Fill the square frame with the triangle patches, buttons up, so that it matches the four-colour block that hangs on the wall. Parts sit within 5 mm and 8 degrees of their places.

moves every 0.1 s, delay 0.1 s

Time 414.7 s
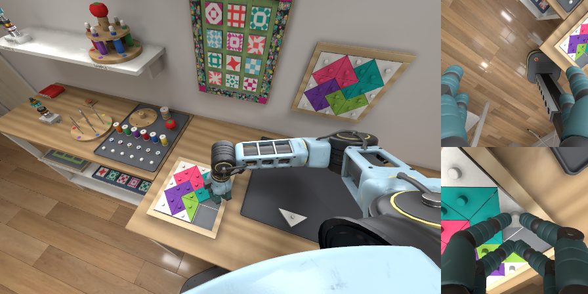C552 R493653312491599495541499409007t519490631i519513631m481506630r481494630e575586310 L370533293500600500593500535112t519566631i519434631m481434631r481566631e389509226 E479552

R495517498
R500512499
hold
hold
hold
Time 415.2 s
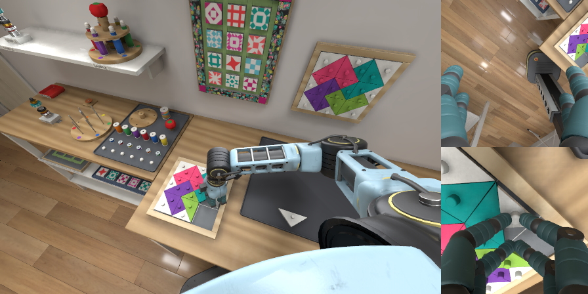C552 R492657312490599496539500408007t519490631i519513631m481506630r481494630e573588309 L370532293500600500593500536112t519566631i519434631m481434631r481566631e389509226 E479552

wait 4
R502500500
hold
hold
hold
R501501499500499500500
R500503499
R500506499
R500507499501499500500
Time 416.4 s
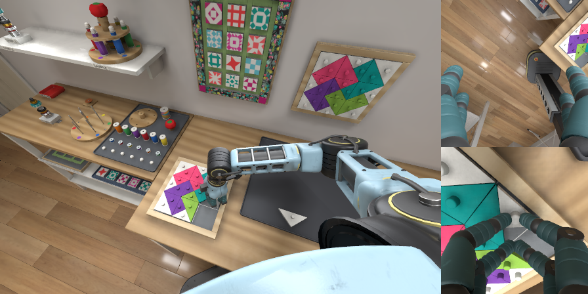C552 R493658312490599495540500408007t519490631i519513631m481506630r481494630e573588309 L370532293500600500593500536112t519566631i519434631m481434631r481566631e389509226 E479552

R501507500
R501505501t500505498i500490496m500492496r500508496
R501503501500499500500t500502499i500497499m500497499r500503499
Rt500499500i500501500m500501500r500499500
R501499500t500497500i500503500m500503500r500497500
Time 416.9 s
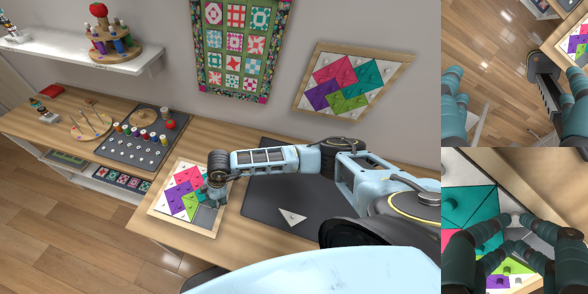C552 R493660313491599496541500409009t519489631i519514631m481507630r481493630e572589309 L370532293500600500593500536112t519566631i519434631m481434631r481566631e389509226 E479552

R501497499t500495500i500505500m500505500r500495500
Rt500492500i500508500m500510500r500490500
Rt500495500i500504500
Ri500501500m500507501r500493501
hold
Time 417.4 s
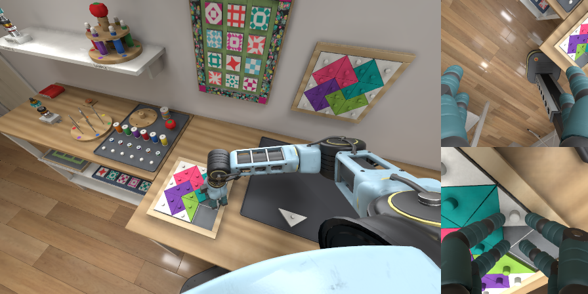C552 R493659313491599496542500409023t519481631i519520631m481517631r481483631e573589309 L370532293500600500593500536112t519566631i519434631m481434631r481566631e389509226 E479552

hold
R501493500i500499500
R502487500500501501500m500501500r500499500
R509482503500506501500
R520481506500513501500
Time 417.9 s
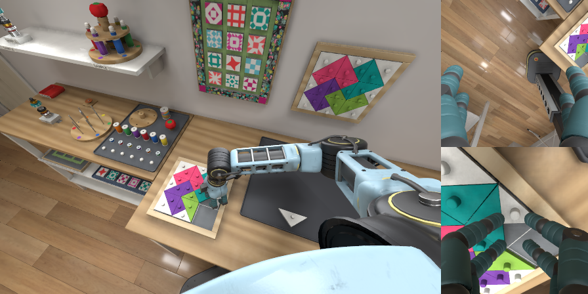C552 R493656313490599496540500408021t519481631i519519631m481518631r481482631e574588309 L370533293500600500593500536112t519566631i519434631m481434631r481566631e389509226 E479552

R536485512500521501500
R551491517499527501500
R565497521499530502500
R575499523499532502500
R580500524500533502500
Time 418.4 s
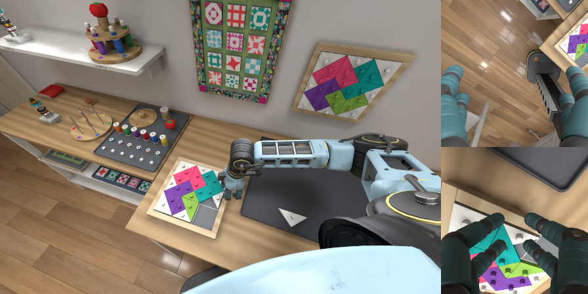C552 R516653321487599499501500400021t519481631i519519631m481518631r481481631e592580303 L370532293500600500593500536112t519566631i519434631m481434631r481566631e389509226 E479552

R583499525500533501500
R583499525500533501500
R583499526501532501500
R584499526501533501500
R584499525501533501500
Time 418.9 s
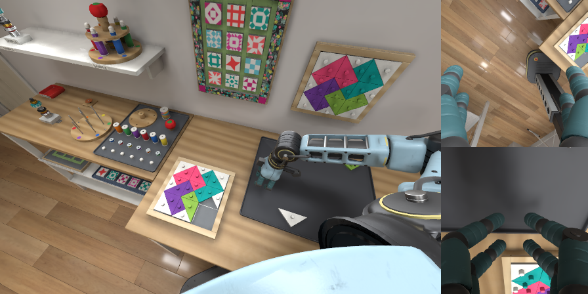C552 R546653330486599506461500408021t519481631i519519631m481518631r481481631e610563290 L370532293500600500593500536112t519566631i519434631m481434631r481566631e389509226 E479552

R585499524501533501500
R585499524501533501500
R585499524502533501500
R586499524502533500500
R586499524502533500500
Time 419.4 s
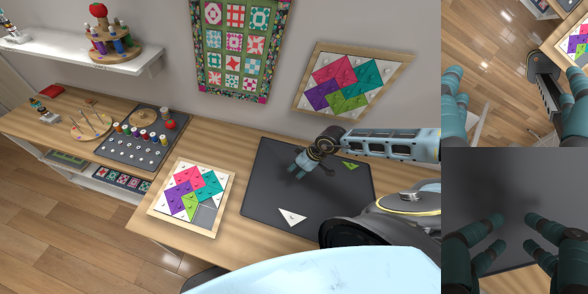C552 R579653340488598513424499435021t519481631i519519631m481518631r481481631e615550282 L370532293500600500593500536112t519566631i519434631m481434631r481566631e389509226 E479552

R586498523502533500500
R586498522502533500500
R586498522502533500500
R586499521502533500500
R585499521502533500500
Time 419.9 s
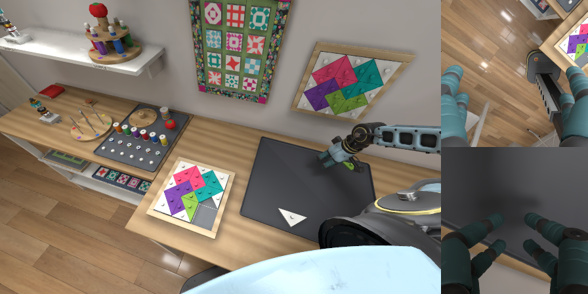C552 R614653350494598519403499476021t519481631i519519631m481518631r481481631e615549281 L370532293500600500593500536112t519566631i519434631m481434631r481566631e389509226 E479552

R580500519502533499500
R572502517502532499500
R557506512502529499500
R541511508502524499500
R524512504501516499500
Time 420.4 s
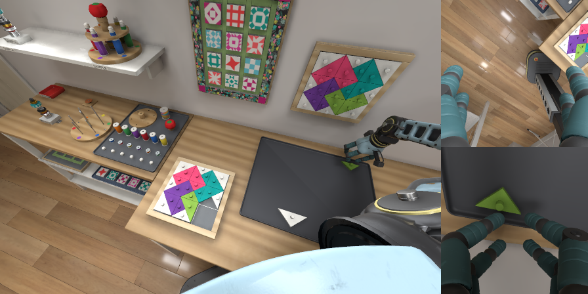C552 R642654357503598522402499517021t519481631i519519631m481518631r481481631e612559286 L370532293500600500593500536112t519566631i519434631m481434631r481566631e388509226 E479552

R511511501
R503507500
R500504499
hold
hold
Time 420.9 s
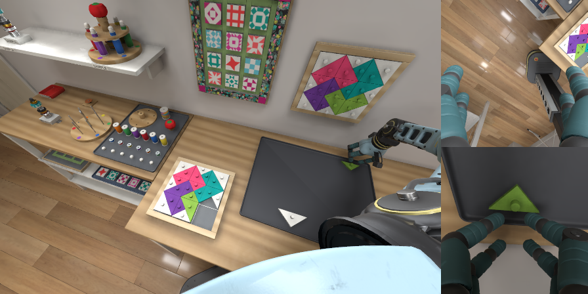C552 R645657357505597522403500525021t519481631i519519631m481518631r481481631e611563288 L370532293500600500593500536112t519566631i519434631m481434631r481566631e388509226 E479552

hold
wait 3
R497498498
hold
hold
hold
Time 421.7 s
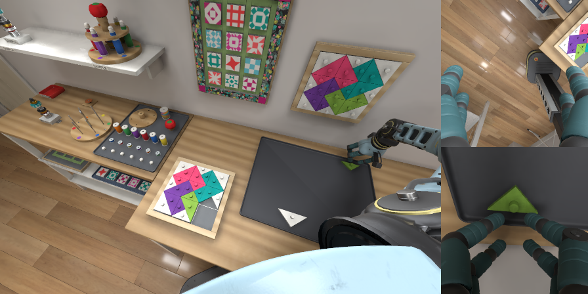C552 R644657357505597522403500525021t519481631i519519631m481518631r481481631e611563288 L370532293500600500593500536112t519566631i519434631m481434631r481566631e388509226 E479552

hold
R500506499
R501513498
R500516498
R501513498t500504500i500495500m500495500r500505500
R500508499
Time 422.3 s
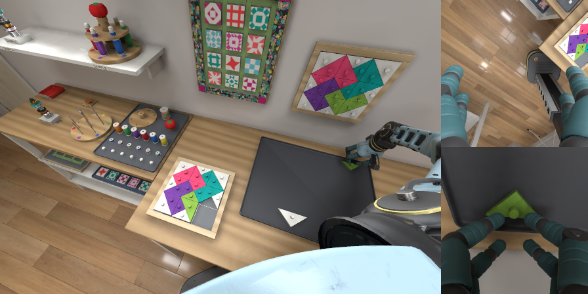C552 R645662357505598522403499524020t519482631i519518631m481518631r481482631e609566289 L370532293500600500593500536112t519566631i519434631m481434631r481566631e388509226 E479552

R500504499t500504500i500495500m500495500r500505500
Rt500504500i500495500m500495500r500505500
Rt500504500i500495500m500495500r500505500
Rt500504500i500495500m500495500r500505500
Rt500499500i500501500m500495500r500505500
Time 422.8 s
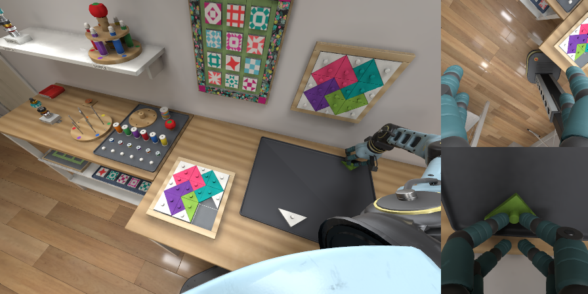C552 R645663357505597522403500525009t519487631i519512632m481509631r481490631e609567290 L370532293500600500593500536112t519566631i519434631m481434631r481566631e389509226 E479552

Rm500495500r500505500
Rt500502499i500497499m500499499r500502499
Rt500506498i500491497m500495497r500505497
Rt500509497i500486495m500490495r500510495
Rt500507497i500489496m500492496r500508496
hold
R500496499t500507498
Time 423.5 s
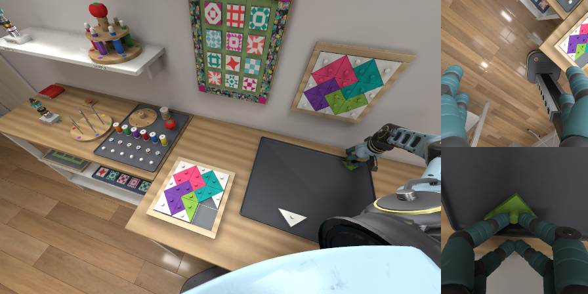C552 R645663357505597522403500525007t519488631i519511631m481506630r481494630e609567290 L370532293500600500593500536112t519566631i519434631m481434631r481566631e389509226 E479552

R500489499i500489496
R495481498500496500500m500492497
R485473495500488500500t500507497i500488495m500492496r500508496
R470470491500478500500
R453471486500468500500t500508496i500487494m500491495r500509495
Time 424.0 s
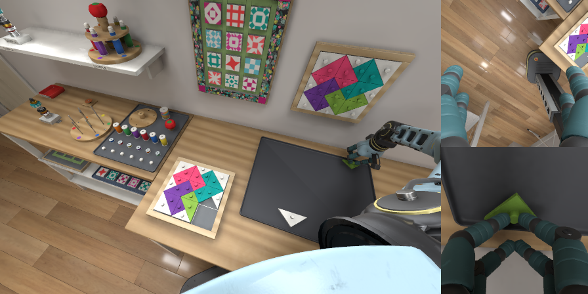C552 R642657357504597522402500518007t519488631i519512631m481506630r481494630e612559286 L370532293500600500593500536112t519566631i519434631m481434631r481566631e388509226 E479552

R437478482500462500500t500509497i500486494m500490495r500510495
R426486479500458500500
R419493476500457501500
R415497474499456501500
R414499473499456501500
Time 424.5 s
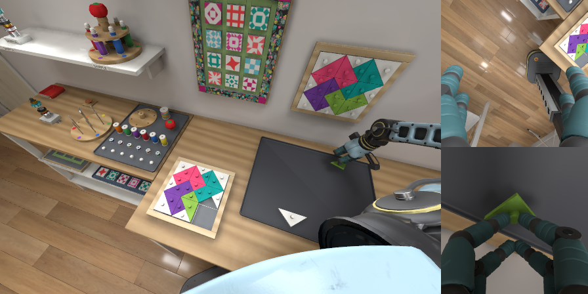C552 R617650350494597521406501466007t519488631i519511631m481506630r481494630e616546280 L370532293500600500593500536112t519566631i519434631m481434631r481566631e389509226 E479552

R414499473499456501500
R415499472500456501500
R415500472500456501500
R416500471500456501500
R417500471499456501500
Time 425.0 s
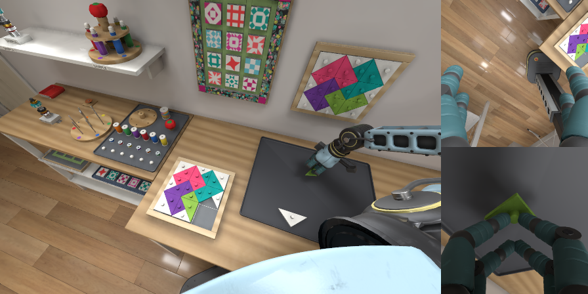C552 R583650339483598513442501419007t519488631i519511631m481506630r481494630e616546281 L370532293500600500593500536112t519566631i519434631m481434631r481566631e389509226 E479552

R418499471499456501500
R419499472500457501500
R420499472500457501500
R421499471500457501500
R422499471500457501500e476549526
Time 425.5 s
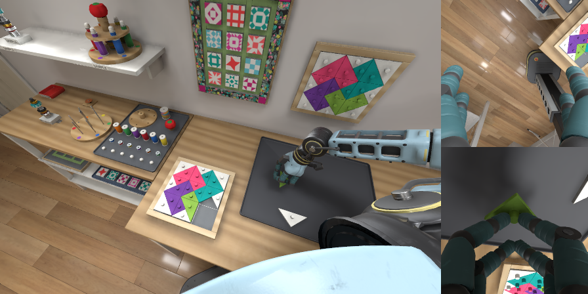C552 R550651328478598500498500400007t519488631i519511631m481506630r481494630e612560287 L370532293500600500593500536112t519566631i519434631m481434631r481566631e389509226 E479552

R423499471500457501500e468550529
R423499472500457501500e459550532
R424498472500457500500
R424499472500458500500
R425499472500458500500
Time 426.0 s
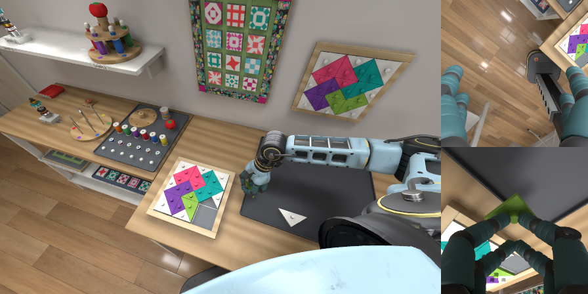C552 R519650317482597487555499417007t519488631i519511631m481506630r481494630e596580299 L370532293500600500593500536112t519566631i519434631m481434631r481566631e389509226 E479552

R428499473500458501500
R434498476501457501500
R445501479501460501500
R459505484501465501500
R474512489500474500500
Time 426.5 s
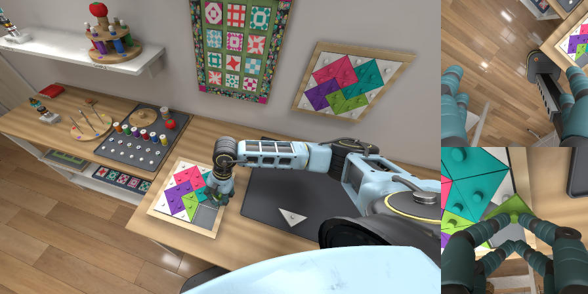C552 R491651307493597479594499465007t519488631i519511631m481506630r481494630e571590308 L370532293500600500593500535112t519566631i519434631m481434631r481566631e389509226 E479552

R487517494500485500500
R495517497
hold
hold
hold
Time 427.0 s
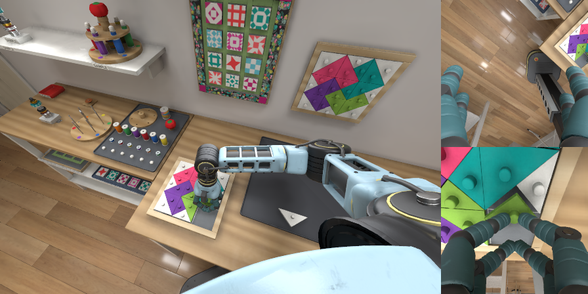C552 R488656305496597478598499478007t519488631i519511631m481506630r481494630e565592308 L370532293500600500593500535112t519566631i519434631m481434631r481566631e389509226 E479552

hold
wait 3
R503500500
hold
hold
hold
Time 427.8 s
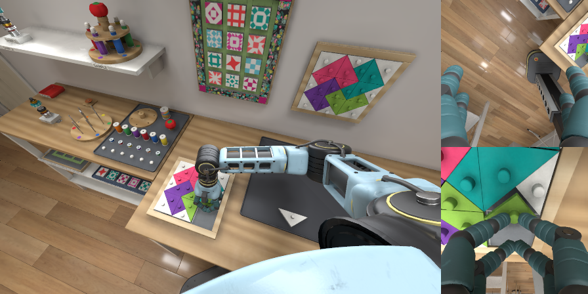C552 R488657305496597478597499478007t519488631i519511631m481506630r481494630e566592308 L370532293500600500593500536112t519566631i519434631m481434631r481566631e389509226 E479552

hold
R501501500501499501500
R500502501501498502500
R500505500
R501506500
R502506500
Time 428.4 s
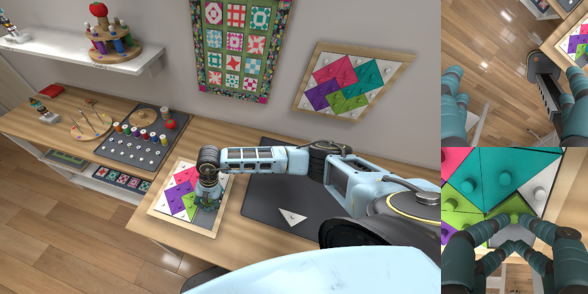C552 R488658306494598479598501479007t519488631i519511631m481506630r481494630e566592308 L370532293500600500593500536112t519566631i519434631m481434631r481566631e389509226 E479552

R502505501500499500500t500507498i500489496m500492497r500508497
R502504501t500502499i500496499m500497499r500503499
R501502501t500499500i500501500m500501500r500499500
R501499500t500497500i500503500m500503500r500497500
R501497500t500495500i500505500m500505500r500495500
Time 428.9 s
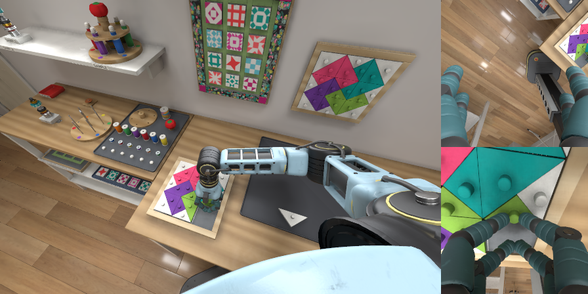C552 R488659306495598478598501480011t519486631i519513632m481508630r481493630e566593308 L370532293500600500593500536112t519566631i519434631m481434631r481566631e389509226 E479552

Rt500493499i500507499m500509500r500490500
Rt500496500i500505500m500509501
Ri500502500m500507501r500493501
hold
hold
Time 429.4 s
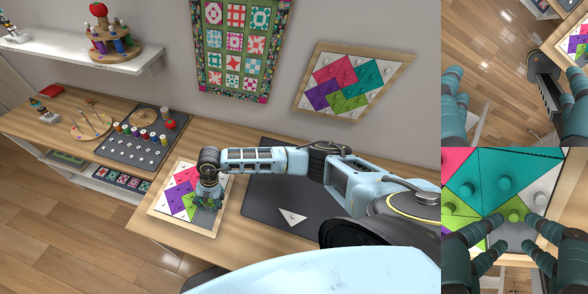C552 R488659306495598479598501480022t519481631i519519631m481518631r481482631e566592308 L370532293500600500593500536112t519566631i519434631m481434631r481566631e389509226 E479552

R501493499
R502487499500499500500m500501500r500499500
R509482497500496500500
R518481495500492500500
R531485492500487500500
R544492489500483500500
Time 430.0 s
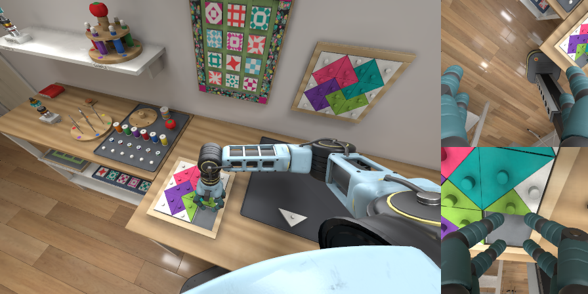C552 R493653305496598479599501487022t519481631i519519631m481518631r481482631e571590309 L370532293500600500593500536112t519566631i519434631m481434631r481566631e389509226 E479552

R556497487500481500500
R564499484499480500500
R568499484499479499500
R570500483499479499500
R570500483500479499500
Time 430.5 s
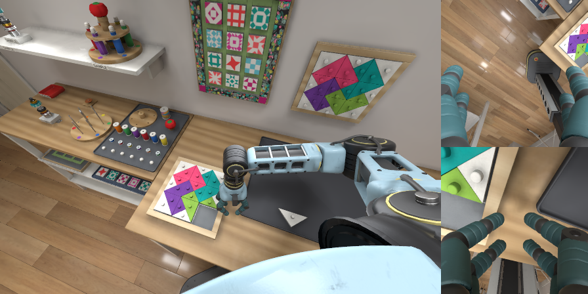C552 R514652300501598478599502512022t519481631i519519631m481518631r481482631e590582304 L370532293500600500593500536112t519566631i519434631m481434631r481566631e389509226 E479552

R570500483500479499500
R570500483500479499500
R569500483499479499500
R569500483499479499500
R569500484499479499500
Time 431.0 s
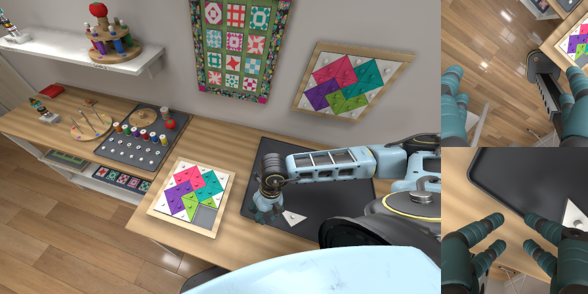C552 R544652293508598480591501542022t519481631i519519631m481518631r481482631e608566292 L370532293500600500593500536112t519566631i519434631m481434631r481566631e389509226 E479552

R569499484500479499500
R569499484500479499500
R568499484500479499500
R568499484500480499500
R568499485500480499500
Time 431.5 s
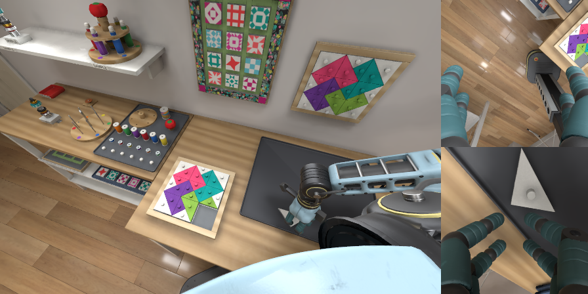C552 R569652288514598483577501564022t519481631i519519631m481518631r481482631e617546278 L370532293500600500593500536112t519566631i519434631m481434631r481566631e389509226 E479552

R568499485500479499500e502457471
R568499485500479499500
R568499485500479499500
R568499485500479499500
R567499485500479500500
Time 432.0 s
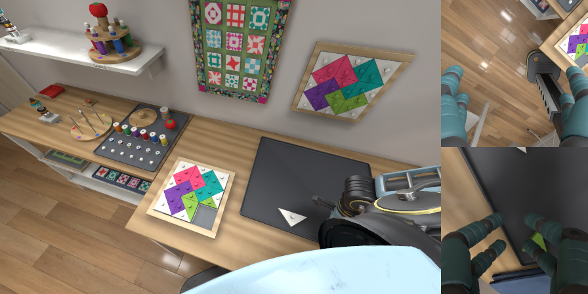C552 R596652282518598488555500583022t519481631i519519631m481518631r481482631e616530268 L370532294500600500593500536112t519566631i519434631m481434631r481566631e389509227 E479552

R563500486500479500500
R557501488500480500500
R546506490500482499500
R533510493500485499500
R520512495500490499500
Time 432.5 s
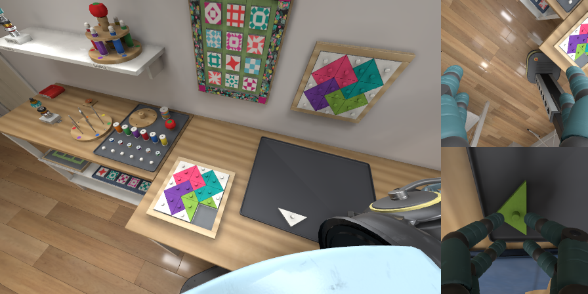C552 R620654278521598494529500596022t519481631i519519631m481518631r481482631e614525268 L370532294500600500593500536112t519566631i519434631m481434631r481566631e389509227 E479552

R510511497
hold
hold
hold
hold
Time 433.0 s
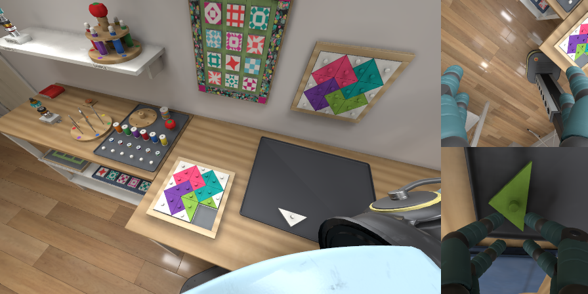C552 R623657277522597494524500597022t519481631i519519631m481518631r481482631e615528268 L370532294500600500593500536112t519566631i519434631m481434631r481566631e389509227 E479552

hold
hold
R499500499
hold
hold
R499500499
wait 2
R500507498
R500514498
R500516498
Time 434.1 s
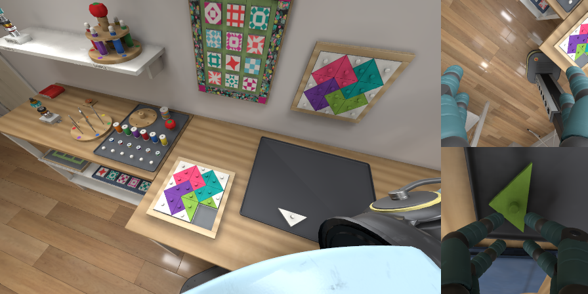C552 R623658277522597494524500597022t519481631i519519631m481518631r481482631e616530269 L370532294500600500593500536112t519566631i519434631m481434631r481566631e389509227 E479552

R501513499t500506500i500494500m500495500r500505500
R500509499
Rt500506500i500494500m500495500r500505500
Rt500506500i500494500m500495500r500505500
Rt500506500i500496500m500495500r500505500
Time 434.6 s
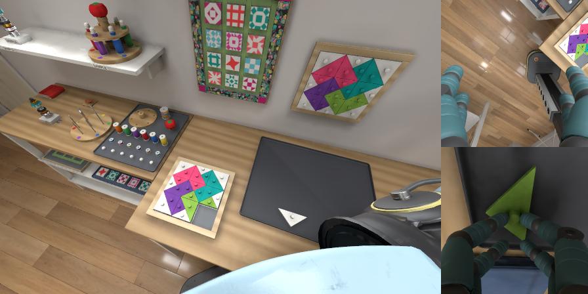C552 R623662277522597494524500597010t519487631i519513632m481514631r481486631e617533270 L370532294500600500593500536112t519566631i519434631m481434631r481566631e389509226 E479552

Rt500500499i500499499m500495500r500505500
Rm500495500r500505500
Rm500495500r500505500
Rt500502499i500497499m500499499r500501499
Rt500506498i500492497m500495497r500505497
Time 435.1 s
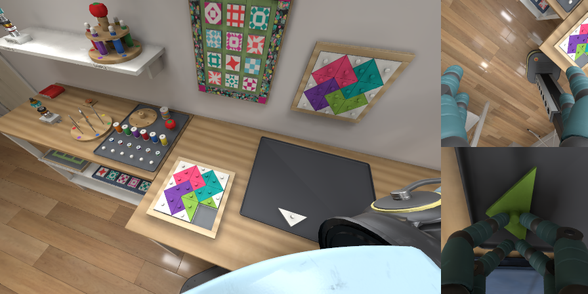C552 R623662277522597494524500597010t519487631i519513631m481507631r481493631e617533270 L370532294500600500593500536112t519566631i519434631m481434631r481566631e389509226 E479552

R500500499t500509497i500488496m500491495r500510495
Rt500510496i500486494m500489494r500512494
Rt500509497i500486494
R500496499m500490495r500510495
R500490499t500506498i500490496m500494497r500506497
